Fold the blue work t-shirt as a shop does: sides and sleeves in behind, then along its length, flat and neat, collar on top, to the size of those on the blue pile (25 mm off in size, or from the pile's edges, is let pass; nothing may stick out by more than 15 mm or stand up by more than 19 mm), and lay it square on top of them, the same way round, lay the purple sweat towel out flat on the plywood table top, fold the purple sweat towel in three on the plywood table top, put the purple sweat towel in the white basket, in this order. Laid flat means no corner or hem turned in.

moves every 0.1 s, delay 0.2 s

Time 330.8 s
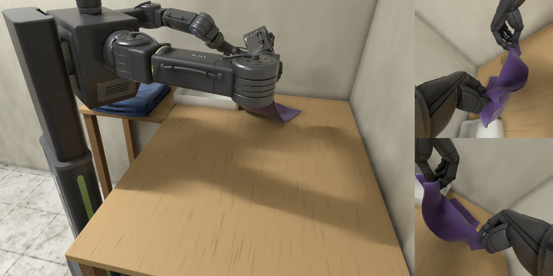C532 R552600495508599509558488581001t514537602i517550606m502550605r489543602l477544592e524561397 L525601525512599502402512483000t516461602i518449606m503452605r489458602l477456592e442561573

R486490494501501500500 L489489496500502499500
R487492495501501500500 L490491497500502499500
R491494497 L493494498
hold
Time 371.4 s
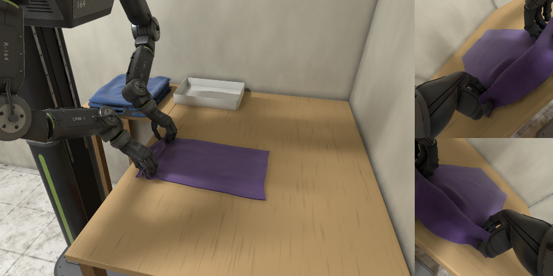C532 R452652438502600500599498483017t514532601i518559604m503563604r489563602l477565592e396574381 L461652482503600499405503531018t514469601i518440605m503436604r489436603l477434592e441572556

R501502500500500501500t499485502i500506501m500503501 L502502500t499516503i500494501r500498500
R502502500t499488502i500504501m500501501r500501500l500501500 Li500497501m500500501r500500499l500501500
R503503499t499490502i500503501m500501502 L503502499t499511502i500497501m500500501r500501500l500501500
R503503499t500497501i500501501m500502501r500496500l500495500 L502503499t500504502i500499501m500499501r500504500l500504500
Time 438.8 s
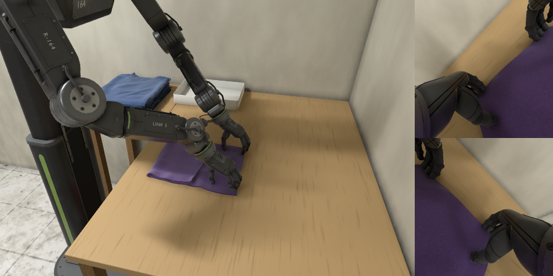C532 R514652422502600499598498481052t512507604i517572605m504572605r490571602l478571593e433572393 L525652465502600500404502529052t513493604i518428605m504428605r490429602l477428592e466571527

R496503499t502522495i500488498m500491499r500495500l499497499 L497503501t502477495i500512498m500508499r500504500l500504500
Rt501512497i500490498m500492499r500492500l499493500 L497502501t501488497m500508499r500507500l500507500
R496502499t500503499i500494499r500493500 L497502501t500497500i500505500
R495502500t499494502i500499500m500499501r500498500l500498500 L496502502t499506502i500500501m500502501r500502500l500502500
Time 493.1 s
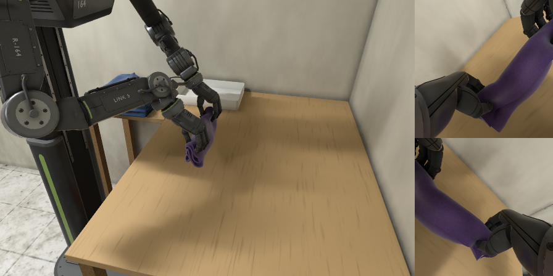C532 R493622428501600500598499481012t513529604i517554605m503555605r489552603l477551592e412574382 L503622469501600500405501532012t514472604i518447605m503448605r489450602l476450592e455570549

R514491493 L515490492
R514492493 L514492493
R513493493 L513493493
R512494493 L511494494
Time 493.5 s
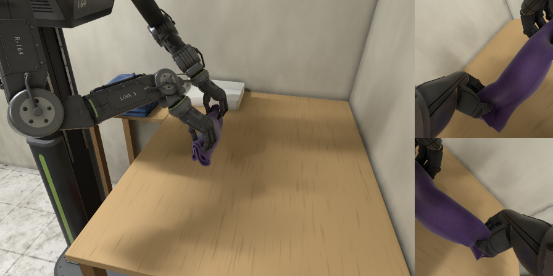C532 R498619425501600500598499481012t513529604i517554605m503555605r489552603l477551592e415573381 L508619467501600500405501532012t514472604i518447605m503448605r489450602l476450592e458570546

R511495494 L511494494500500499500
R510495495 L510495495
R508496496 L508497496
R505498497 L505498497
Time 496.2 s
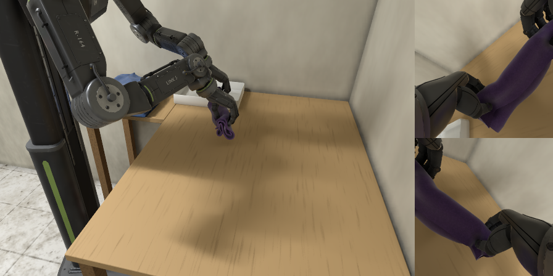C532 R515617458502600500599498513012t515529604i517554605m503554604r489552603l477551592e445571391 L511616500502600500400502501012t512472604i519447605m503447605r490449603l476451592e440569558

B500500584
Lt504479492 B500500585
Lm501506498 B500500585
B500500584
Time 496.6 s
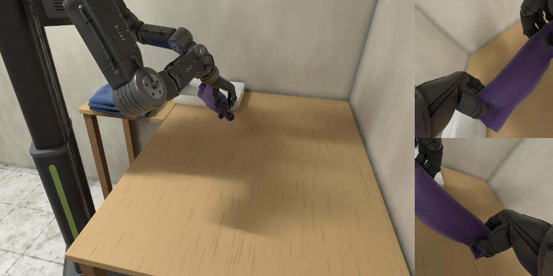C532 R515617487501600500593499536012t515529604i517554605m503554604r489551603l477551592e463571404 L501616527502600500403502477012t510472604i519447605m503447605r490449603l476451592e418569565

Li498512496 B500500582
Lm500506498 B500500579
B500500575
B500500571
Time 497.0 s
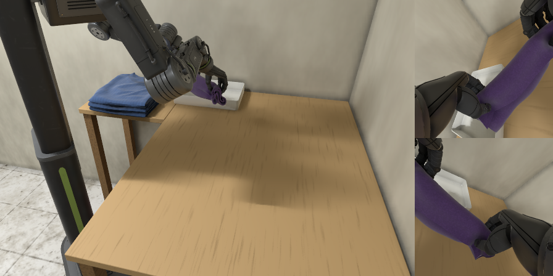C532 R507617515501600501582499557012t516530604i517554605m503554604r489551603l477551592e477571423 L484616551501600501411502454012t509472604i518447605m504447605r490449603l476451592e394569568

Lm500506498 B500500565
B500500559
B500500552
B500500544
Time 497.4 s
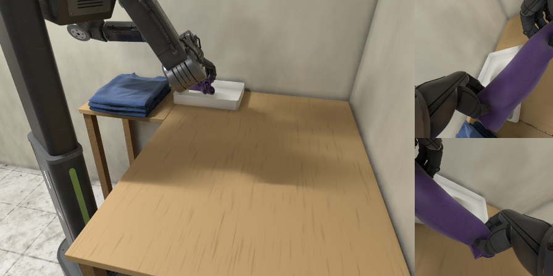C532 R496617536501600501569499573012t517530604i517554605m503554604r489551603l477551592e486571440 L466616566501600501422502437012t509472604i517448605m504448605r490449603l476451592e374569565

B500500536
B500500528
B500500519
Ll501501500 B500500510
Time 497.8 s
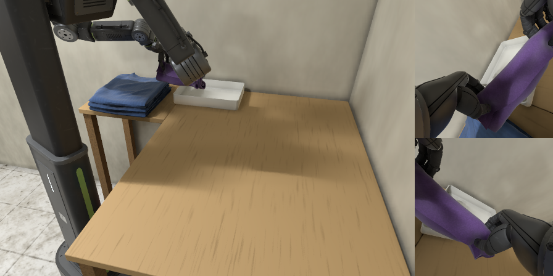C532 R488617548501600501559498581011t517530604i517554605m503554604r489551603l477551592e489571453 L454616574501600501431502428012t508472604i517448605m504448605r490449603l476451592e362569561

Lm500506498
hold
hold
hold
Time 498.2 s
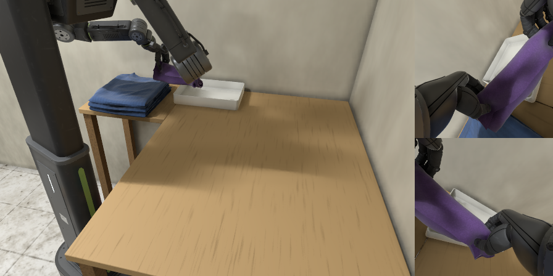C532 R486617550501600501557498582011t517530604i517554605m503554604r489551603l477551592e490571456 L451616576501600501432502426012t508472604i517448605m504448605r490449603l477451592e359569560

hold
R502499501500499500500 L501499500500499500500
R505499503 L504499500500498500500
R509499504500497500500 L507499501500497500500
R511499505500497500500 L508499502500497500500
R513499506500496500500 L510499502500496500500
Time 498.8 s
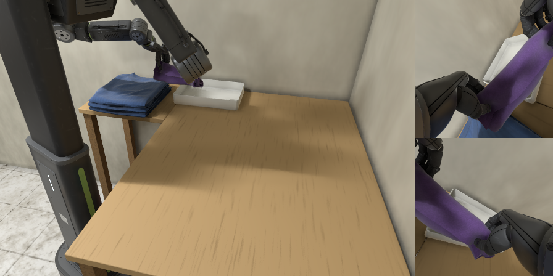C532 R486617551501600501556498583011t517530604i517554605m503553604r489551603l477551592e490571456 L452616576501600501433502426012t508472604i517448605m504448605r490449603l477452592e360570560

R515499507500496500500 L511499502500496500500
R516499508500495500500 L512499502500495500500
R517499509501495500500 L513499503501495500500
R519498510501494500500 L514499503501494500500
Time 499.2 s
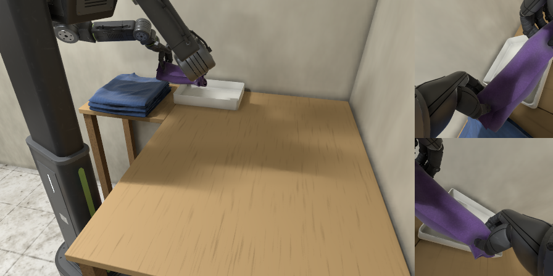C532 R491617553501600501553499585011t517530604i517554605m503553604r489551603l477551592e492569458 L455616577501600501436501423012t508472604i517448605m504448605r490449603l477452592e364570559

R520499510500494500500 L515499503500494500500
R521498511500494500500 L516499503500493499500
R521498512500494500500 L516499504500493499500t507478492
R522498512501494500500 L517498504501493500500
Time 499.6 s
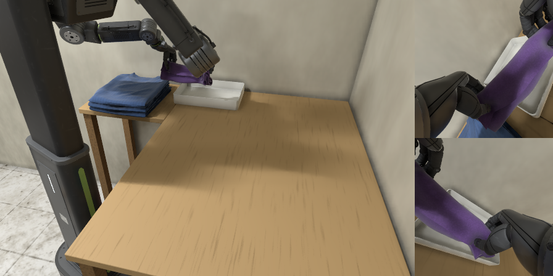C532 R497616556501600501548499588011t517530603i517554605m503553604r489551603l477551592e496567460 L460616578501600501441501420012t508472604i517448605m504448605r490449603l477452592e370571558

R522499512500493500500 L517499504500493500500
R522499512500493500500 L517499504500493500500i500511497
R523498513500493499500 L517499504500493500500
R522498513501494499500 L517498503501493500500t507477491
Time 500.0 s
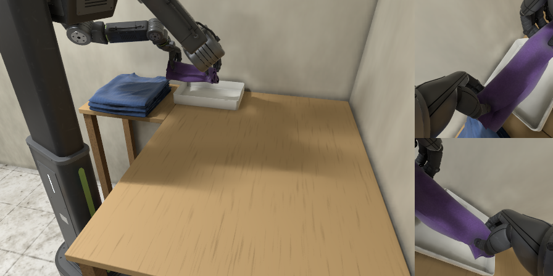C532 R504616560500600501541499591011t517530603i517554605m503553604r489551603l477551592e499564463 L466616579501600501447501415012t508472604i517448605m504448605r490449603l477452592e377571556

R521498513501494500500 L517498503501493500500i499511496m500507498l500501500
R521498512501494500500 L517498504501494500500
R520498512500494500500 L516499504500494499500
R519499511500494499500 L516499503500494499500i500512496
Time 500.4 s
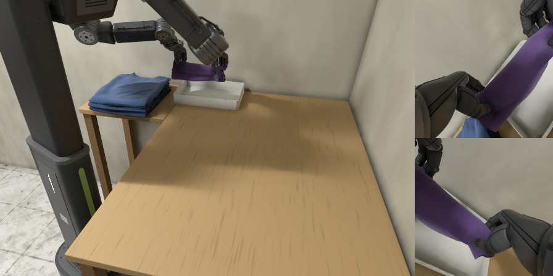C532 R512616565500600501534499594011t517530603i517554605m503553604r489551603l477551592e501561468 L472616580500600502454502411011t508472604i518449605m504448605r490449603l477452592e385570554

R518498511500494499500 L515499502500494500500m500507497
R516498510500495500500 L513499502500495500500
R515498509500495500500 L512499502500495500500t507476491
R513498508500496500500 L511498502500496500500
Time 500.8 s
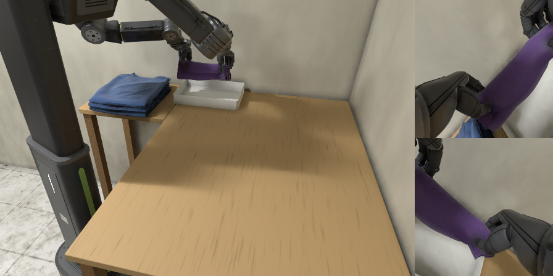C532 R519616569500600501527499596011t518530603i517554605m503553604r489550603l477551592e503558472 L478616582501600501460502408011t507472604i518449605m504448605r490449603l477452592e392569552

R512498507501496499500 L509498502500496500500l500501500
R510498506 L508498502501497500500
R508498505500497500500 L506499502501497500500
R505498503500498500500 L504499501
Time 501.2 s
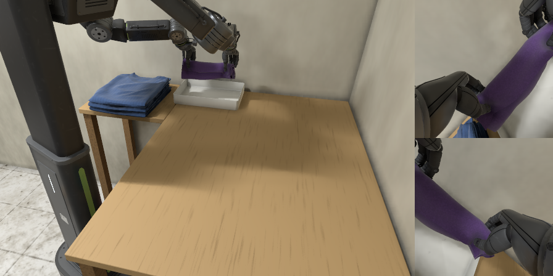C532 R524616572500600501522499597011t518530603i517554605m503553604r489550603l477551592e504555477 L483616582500600501464501407011t507472604i518450605m504449605r490449603l477452592e398567551

R502499501
hold
L498499499
hold
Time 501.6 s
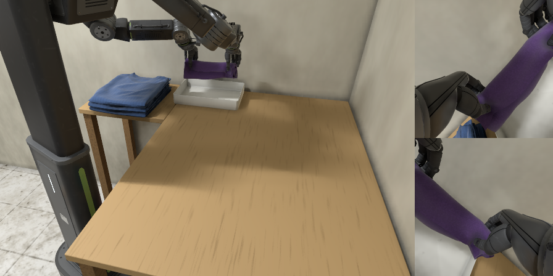C532 R526616573500600502520498598011t518530603i517554605m503553604r489550603l477551592e504554479 L485616583500600502467502406011t507472604i518449605m504449605r490449603l477453592e401566551

hold
R498499499
R497499499 L499499500
R495499499
R495499500 L500499499
R494499500 L500499499
L500499499
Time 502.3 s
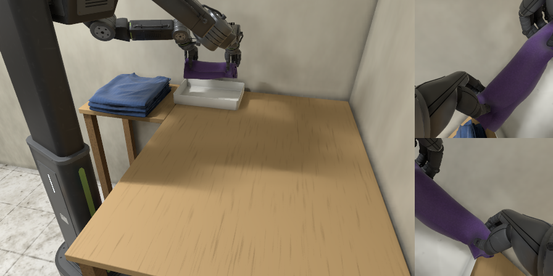C532 R526616573500600502520498598011t518530603i517554605m503553604r489550603l477551592e504554479 L485616583500600502467502406011t507472604i518450605m504449605r490449603l477453592e401566550

hold
hold
hold
hold
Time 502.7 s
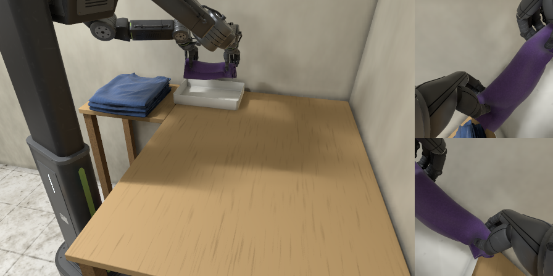C532 R525616573500600502520498598011t518530603i517554605m503553604r489550603l477551592e504554479 L485616583500600502467502406011t507472604i518450605m504449605r490449603l477453592e401565550

hold
R497498499
R496498500
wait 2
L498499500
hold
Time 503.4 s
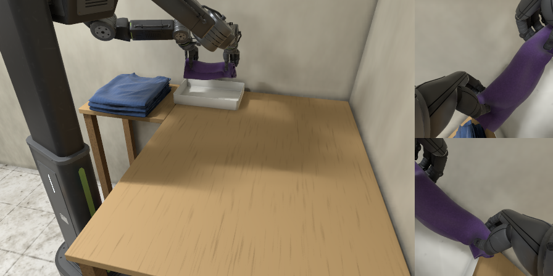C532 R524616573500600502520498598011t518530603i517554605m503553604r489550603l477551592e504554479 L485616583500600502467502406011t507472604i518450605m504449605r490449603l477453592e401565550

hold
R499501499 L498501499
R499506499e502504502 L499506499e501505503
R498515499e502513502 L499515499e501514503
R499524499e501522503 L499524500e501522502
R499531500e498527504 L499531500e502526500
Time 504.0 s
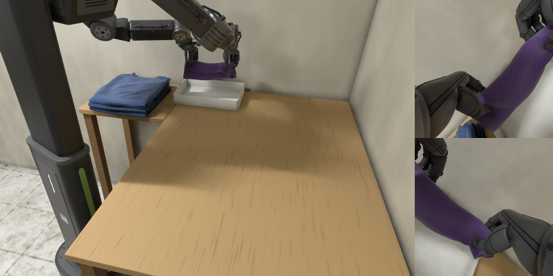C532 R524617573500600502520498598011t518530603i517554605m503553604r489550603l477551592e504555479 L485616583500600502467502406011t507472604i518450605m504449605r490449603l477453592e401566550

R499531500e497528504 L499532500e502527499
R498530500e498528503 L499530500e501527499
R498527499e499528502 L498527499e501527500
R498526499e499527502 L498526499e501527500
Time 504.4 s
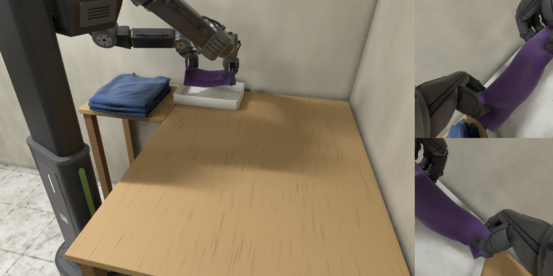C532 R524626573500600502520498598011t518530603i517554605m503553604r489550603l477551592e504563480 L485626583500600502467502406011t507472604i518450605m504449605r490449603l477453592e401574551

R499525499e499527502 L498526499e501527500
R499523499e500526502 L499524500e501526501
R498518499e502523500 L499518500e500524502
hold
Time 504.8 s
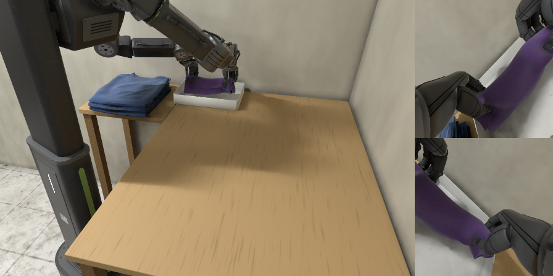C532 R524635573500600502520498598011t518530603i517554605m503553604r489550603l477551592e504572480 L485635583500600502467502406011t507472604i518450605m504449605r490449603l477453592e401583551

hold
hold
hold
hold
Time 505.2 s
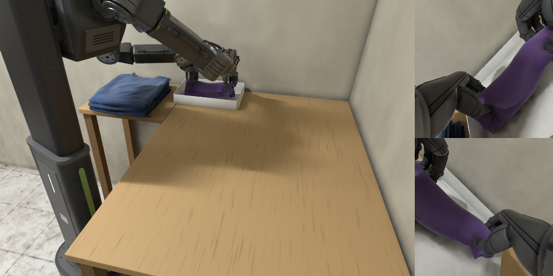C532 R524640573500600502520498598011t518530603i517554605m503553604r489550603l477551592e504578479 L485640583500600502467502406011t507472604i518450605m504449605r490449603l477453592e401589551

R499500499 L499501499
R499501498 L498502498
R498502497 L498502497
R498502497 L498503496
